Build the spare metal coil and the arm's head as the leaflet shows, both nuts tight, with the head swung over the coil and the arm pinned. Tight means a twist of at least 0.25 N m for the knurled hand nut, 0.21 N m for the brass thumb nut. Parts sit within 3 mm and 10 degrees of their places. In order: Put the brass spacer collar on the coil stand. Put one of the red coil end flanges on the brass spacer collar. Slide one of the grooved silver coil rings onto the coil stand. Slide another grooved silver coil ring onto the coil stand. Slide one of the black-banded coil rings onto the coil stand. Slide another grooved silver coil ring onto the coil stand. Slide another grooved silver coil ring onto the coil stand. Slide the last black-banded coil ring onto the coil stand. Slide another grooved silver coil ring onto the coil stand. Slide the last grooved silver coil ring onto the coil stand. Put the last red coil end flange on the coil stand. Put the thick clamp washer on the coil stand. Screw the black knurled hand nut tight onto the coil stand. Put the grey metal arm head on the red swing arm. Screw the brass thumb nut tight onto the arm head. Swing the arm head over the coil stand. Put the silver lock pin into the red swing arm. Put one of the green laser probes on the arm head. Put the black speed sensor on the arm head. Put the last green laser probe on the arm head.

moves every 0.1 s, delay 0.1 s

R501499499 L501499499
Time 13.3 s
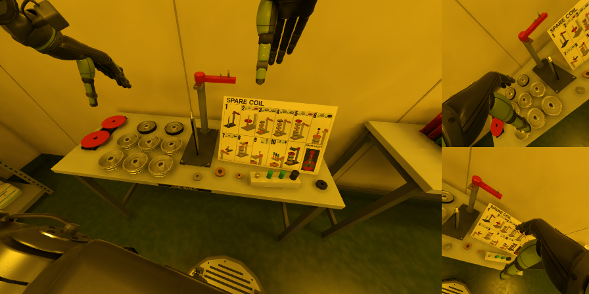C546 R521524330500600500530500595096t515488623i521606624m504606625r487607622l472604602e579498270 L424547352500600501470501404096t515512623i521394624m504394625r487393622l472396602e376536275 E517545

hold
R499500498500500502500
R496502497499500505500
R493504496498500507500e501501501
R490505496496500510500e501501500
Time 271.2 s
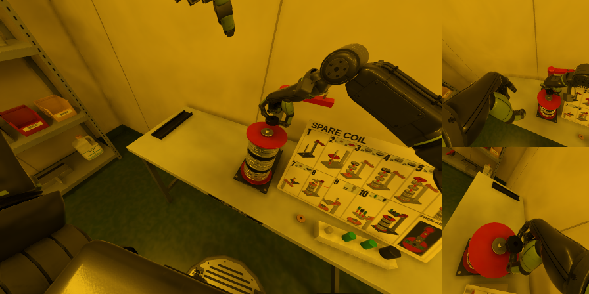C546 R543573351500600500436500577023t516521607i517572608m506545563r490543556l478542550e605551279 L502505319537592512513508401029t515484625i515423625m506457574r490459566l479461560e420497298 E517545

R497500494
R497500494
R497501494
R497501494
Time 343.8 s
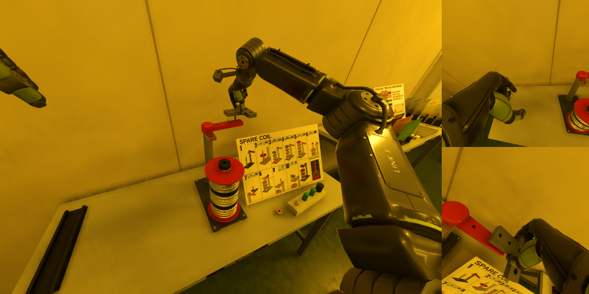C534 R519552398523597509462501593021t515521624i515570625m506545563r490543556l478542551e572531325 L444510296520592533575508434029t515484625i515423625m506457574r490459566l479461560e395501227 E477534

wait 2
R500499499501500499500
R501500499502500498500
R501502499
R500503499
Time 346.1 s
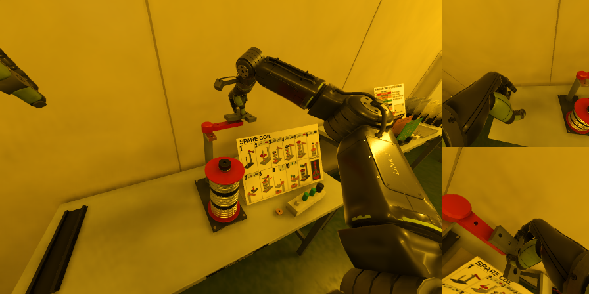C534 R520557398525596510462500592021t515521624i515570625m506545563r490543556l478542551e574533325 L443510296520592533575508434029t515484625i515423625m506457574r490459566l479461560e394501227 E477534

hold
R499499498500499500500t504525492
R499500498
R499501498
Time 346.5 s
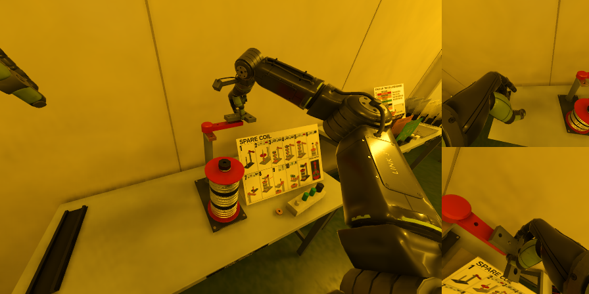C534 R519558398525596510462500593021t516522624i515570625m506545563r490543556l478542551e574533325 L443510296520592533575508434029t515484625i515423625m506457574r490459566l479461560e394501227 E477534

R499502498
R499503498
R499503498
R498502498
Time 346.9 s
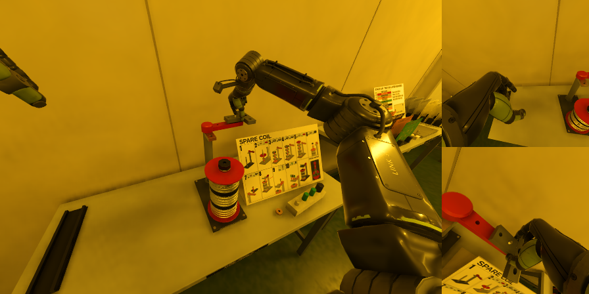C534 R519560398525596510462500593021t516522624i515570625m506545563r490543556l478542551e574534325 L443510296520592533575508434029t515484625i515423625m506457574r490459566l479461560e394501227 E477534

R498502499e501497498
R499501498e501498499
R499501498
hold
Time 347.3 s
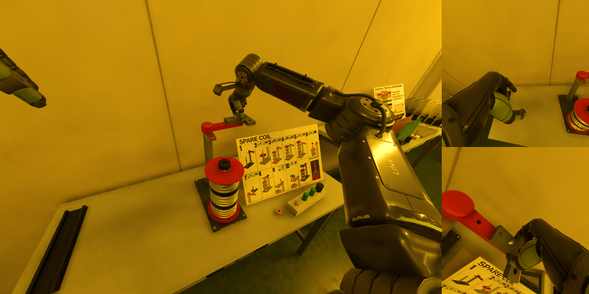C534 R519561399525596510462500593021t516522624i515571625m506545563r490543556l478542551e575534325 L443510296520592533575508434029t515484625i515423625m506457574r490459566l479461560e394501227 E477534

R499498499
hold
hold
hold
hold
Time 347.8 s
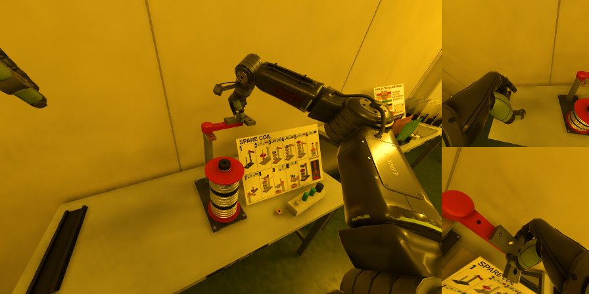C534 R519561399525596510462500593022t516521624i515571625m506545563r490543556l478542551e574534325 L443510296520592533575508434029t515484625i515423625m506457574r490459566l479461560e394501227 E477534

hold
R499499498t501518496i502483496
Rt500505499i500495499
Rt500499500i500501500
Rt500497500i500503500
Rt501495500i501505500m500500501
Rt500495500i500506500m500499505r500498503l500499501
Rt500497500i500504500m500499506r500498506l501498505
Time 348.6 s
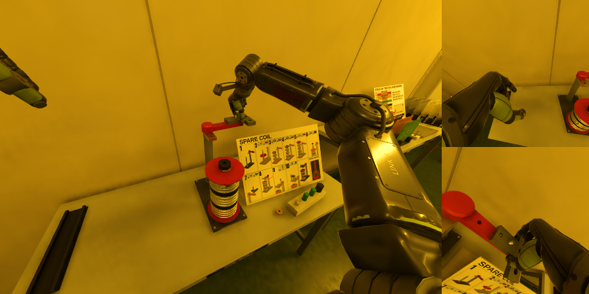C534 R519561398525596510462500593028t516517624i515575625m506545563r490542556l478542551e575534325 L443510296520592533575508434029t515484625i515423625m506457574r490459566l479461560e394501227 E477534

R500498499m500500506r500499505l500498504
Rm500500506r500500503l501498504
Rm500499505r500500502l500499505
R500496499m500499504
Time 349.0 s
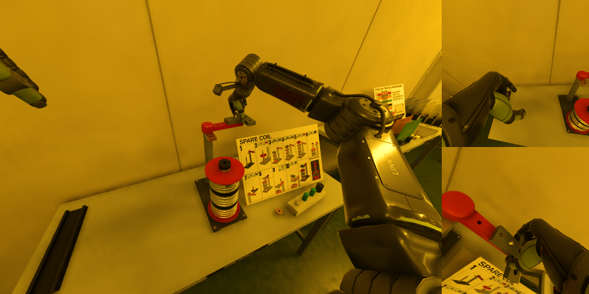C534 R519561398525596510462500593031t515515624i515578625m506544571r490541561l479539556e574534325 L443510296520592533575508434029t515484625i515423625m506457574r490459566l479461560e394501227 E477534

R500486499r500500502
R500477499r500500502
R500475498500499500500
R500479498500498501500r500500502
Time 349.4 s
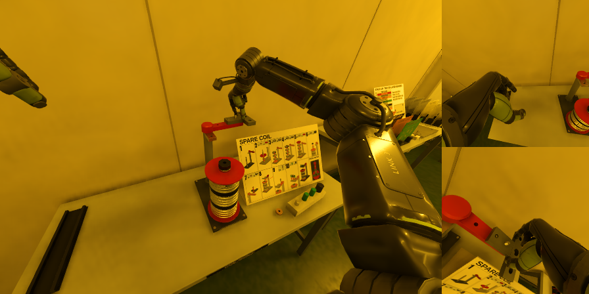C534 R519554399525596510462500593030t515515624i515578625m506543574r490541564l478539559e572531325 L443510296520592533575508434029t515484625i515423625m506457574r490459566l479461560e394501227 E477534

R500488499
R500495499
hold
hold
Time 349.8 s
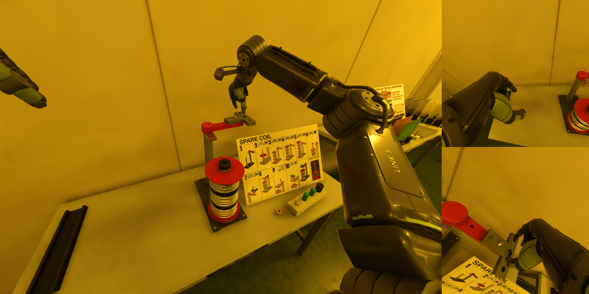C534 R519550398524597510461500592030t515515624i515578625m506543574r490541565l478539559e572530325 L443510296520592533575508434029t515484625i515423625m506457574r490459566l479461560e394501227 E477534

hold
hold
R501499499
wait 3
Rt500499501i500502501
Rt499493501i499509501
R500499499t500483501i500519500
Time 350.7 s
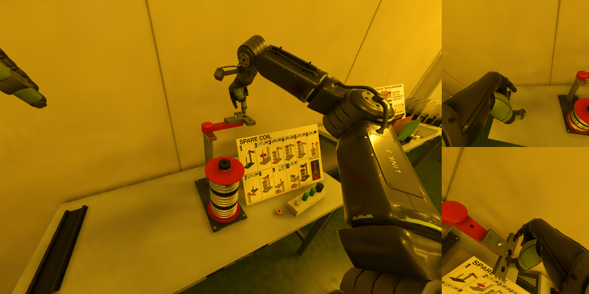C534 R519551399524597510461500592032t515514624i515579626m506543574r490541565l478539559e572530325 L443510296520592533575508434029t515484625i515423625m506457574r490459566l479461560e394501227 E477534

Rt500477499i500523498
Rt500479498i501518497
hold
Rt500495499
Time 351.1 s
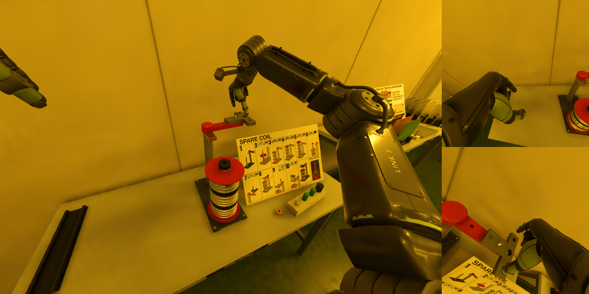C534 R520551399524597510461500592068t515490624i515604624m506543574r490541565l478539560e572530325 L443510296520592533575508434029t515484625i515423625m506457574r490459566l479461560e394501227 E477534

hold
hold
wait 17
R504498486500499501500t500505502i500495502
R510499473500498502500t500513502i500482497
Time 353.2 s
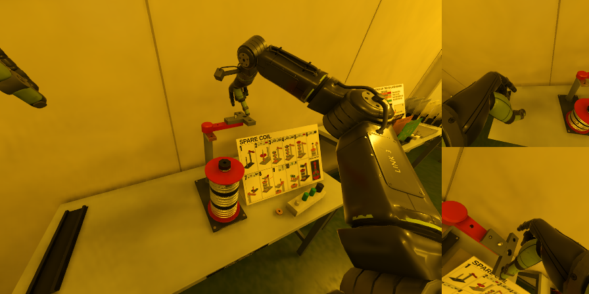C534 R520551398524597510460500592072t515488623i515605623m506543574r490541565l478539560e574531324 L443510296520592533575508434029t515484625i515423625m506457574r490459566l479461560e395501227 E477534

R516503462499497502500e536506486
R520508455498496503500t500511499i500487493e540509483
R522515454498496503500t500508494i501488485e542514480
R522521457498496503500t500509489i501489487
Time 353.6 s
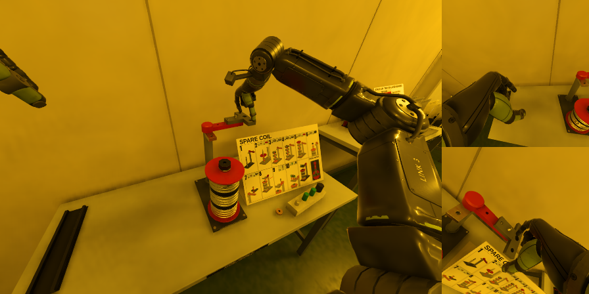C534 R527553381519598511456499590047t515503624i515585619m506543574r490541565l478539560e592535317 L443510296520592533575508434029t515484625i515423625m506457574r490459566l479461560e394501227 E477534

R521526461497496503500t500511484i501490491
R521530464497496503500t501511487i500498498
R521535467497496503500t500507496i500499500
R521537470497496503500i501494498m500500499l501500499
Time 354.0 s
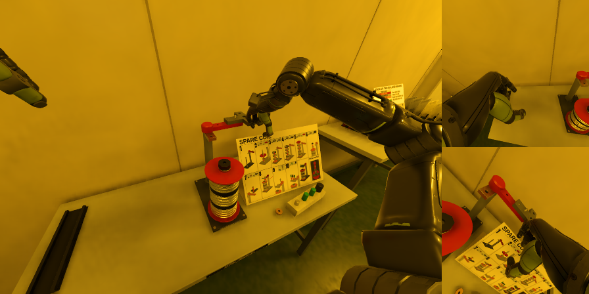C534 R536566365514599509451499587028t516516608i516574608m506543574r490541565l478539560e608546306 L443510297520592533575508434029t515484625i515423625m506457574r490459566l479461560e394501227 E477534

R520539473498496502500t500501499i500498500m500500501l501500500
R519542477498495502500t500500497
R518543480497495503500m500500501
R518544482498496503500t501502498
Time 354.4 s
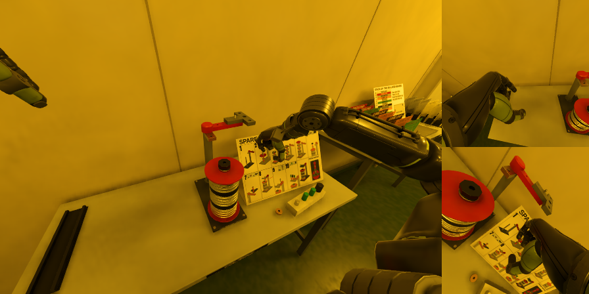C534 R545585354510599507445500583025t516518608i517572608m506543575r490541565l479539559e619556291 L443510297520592533575508434029t515484625i515423625m506457574r490459566l479461560e394501227 E477534

R517545485498496503500t501505499i501496499m500500499
R516546487498496503500t501509498i502492497m500500497r500500497l500500498
R516546489498496503500t500501500i500499500m500500499r499500500l500501500e509510472
R516546491498496503500t500499500i499504501m500500501r500500501l500500501e506507477
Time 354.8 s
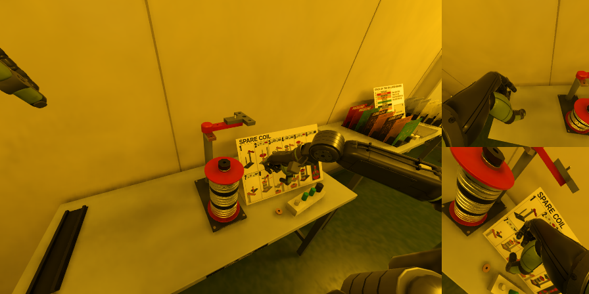C534 R553605348505600504440500580016t517524606i518567606m506543573r490541564l479539558e624561277 L443510297520592533575508434029t515484625i515423625m506457574r490459566l479461560e394501227 E477534

R516547492498496503500r500500502e504504482
R515547493498497502500e502502489
R513548495498497502500
R509545496
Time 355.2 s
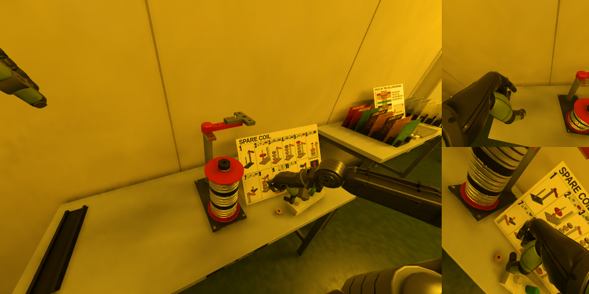C534 R560627345501600501435500576021t517521606i517572608m506543574r490541566l479539560e625562272 L443510297520592533575508434029t515484625i515423625m506457574r490459566l479461560e394501228 E477534

R505534497500499501500
R502522499
R500510500
hold
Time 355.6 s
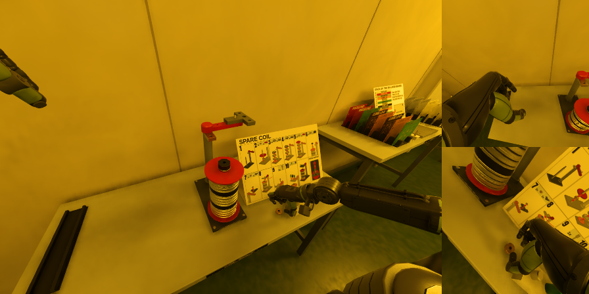C534 R562641344500600500434500575022t517521606i517572608m506543574r490541566l479539560e625561275 L443510297520592533575508434029t515484625i515423625m506457574r490459566l479461560e394501227 E477534

R499499499
hold
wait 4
R499499501
hold
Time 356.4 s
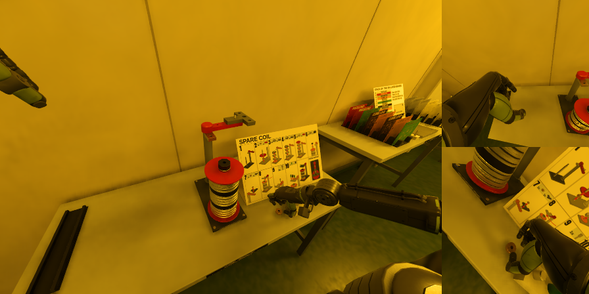C534 R562641344500600501434500575022t517521606i517572608m506543574r490541566l479539560e625561275 L443510297520592533575508434029t515484625i515423625m506457574r490459566l479461560e394501227 E477534

hold
R499499500
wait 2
R500501500500499500500
R500504500
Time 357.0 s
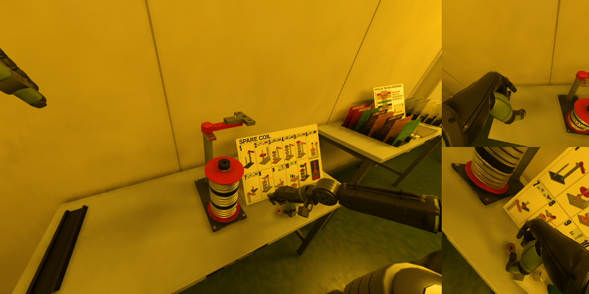C534 R562641344500600501434499575022t517521606i517572608m506543574r490541566l479539560e625561275 L443510297520592533575508434029t515484625i515423625m506457574r490459566l479461560e394501227 E477534

R501505500500499500500
R501504500500499500500
R501504500500499500500
R500505499500499500500
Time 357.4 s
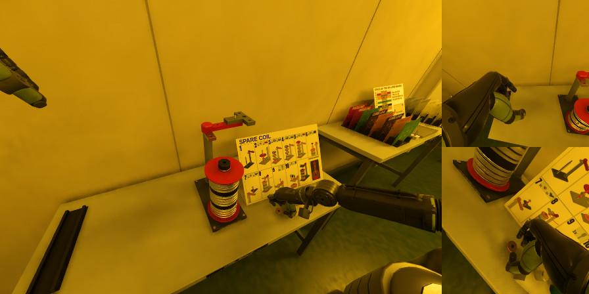C534 R563644344500600500432499574022t517521606i517572608m506543574r490541566l479539560e624561277 L443510297520592533575508434029t515484625i515423625m506457574r490459566l479461560e394501227 E477534

R500505499
R500505500
R499504500
R499504500
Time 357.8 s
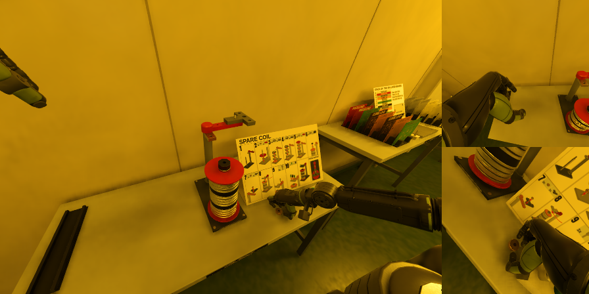C534 R563646344500600500432500573022t517521606i517572608m506543574r490541566l479539560e624561278 L443510297520592533575508434029t515484625i515423625m506457574r490459566l479461560e394501227 E477534

R499505500
R499505499
R499504499
R500505499
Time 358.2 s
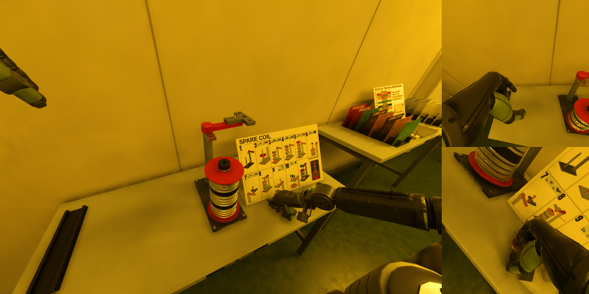C534 R562648344499600501432499573021t517521606i517572607m506543574r490541566l479539560e623561280 L443510297520592533575508434029t515484625i515423625m506457574r490459566l479461560e394501227 E477534

R500499499
R500498499
hold
hold
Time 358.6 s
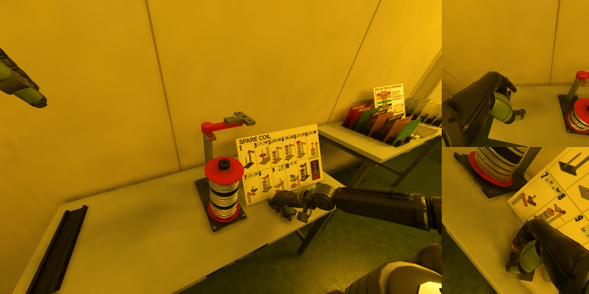C534 R563648344500600500432499573022t517521606i517572608m506543574r490541566l479539560e623561279 L443510297520592533575508434029t515484625i515423625m506457574r490459566l479461560e394501227 E477534

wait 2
R500498500
R500496500
hold
R499498499l500500499
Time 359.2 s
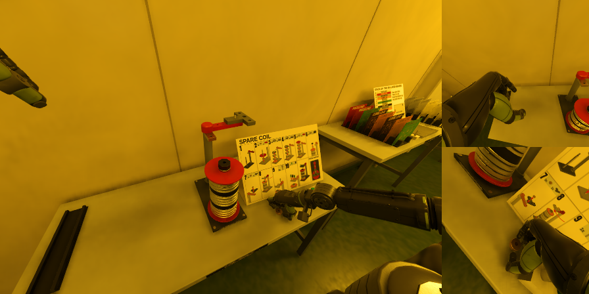C534 R563647344500600500432500573022t517521606i517573608m506543574r490541566l479539560e624561279 L443510297520592533575508434029t515484625i515423625m506457574r490459566l479461560e394501227 E477534

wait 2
Rt500505500i500495500
hold
Ri500495500
Ri500495500
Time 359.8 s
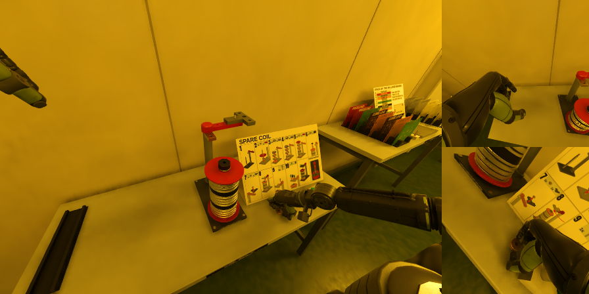C534 R563647344500600500432499573016t517525606i517568608m506543574r490541566l479539559e624561279 L443510297520592533575508434029t515484625i515423625m506457574r490459566l479461560e394501227 E477534

Ri501495500
Rt500502500i500497500
Rt500499500i500499499
Rt500502499i500497498m500500498r500500498l500500499
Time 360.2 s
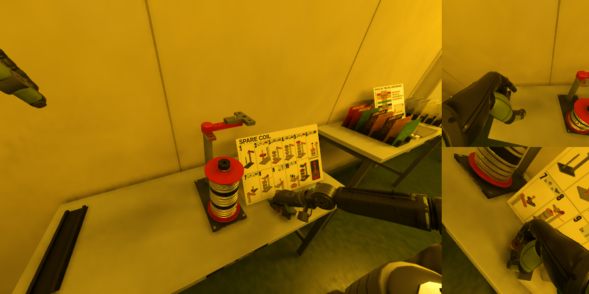C534 R563647344500600500432499573013t517526606i517565608m506543574r490541566l479539559e624561279 L443510297520592533575508434029t515484625i515423625m506457574r490459566l479461560e394501227 E477534

Rt501505498i501494497m500500497r500500497l501500497
Rt501506498m500500497
Rt501507498i501493498m500500497r500500497
Ri501492498m500500497r500500497l501500497
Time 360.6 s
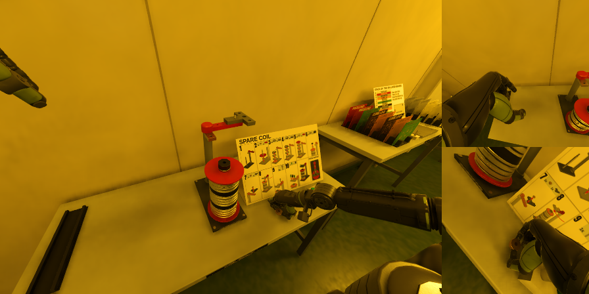C534 R563647344500600500432499573012t517527606i518564607m506544571r490540563l479539557e624561279 L443510297520592533575508434029t515484625i515423625m506457574r490459566l479461560e394501227 E477534

Rm500500497
Ri501492497m500500497r500500497
Rm500500497r500500497l500500498
hold
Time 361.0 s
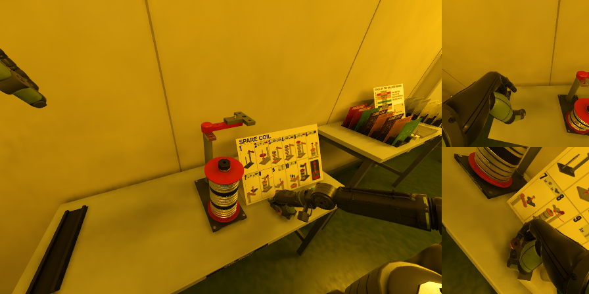C534 R563647344500600500432499573011t518528607i518564608m506544568r491540560l480539554e624561279 L443510297520592533575508434029t515484625i515423625m506457574r490459566l479461560e394501227 E477534

Rm500500497r499501498l500501498
R499497500
R497486501500499499500
R494473502m500501498r500501499l500501499
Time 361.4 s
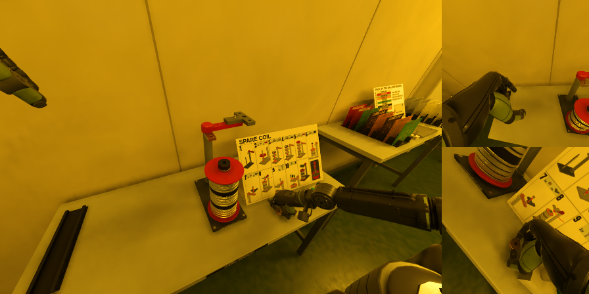C534 R563646344500600500432500573011t518528607i518564608m506544565r490541558l479540552e624560278 L443510297520592533575508434029t515484625i515423625m506457574r490459566l479461560e394501227 E477534

R487461504499498500500
R480453506499498500500
R476450508500498500500t500507496r500501499l500501500
R476450509500498500500
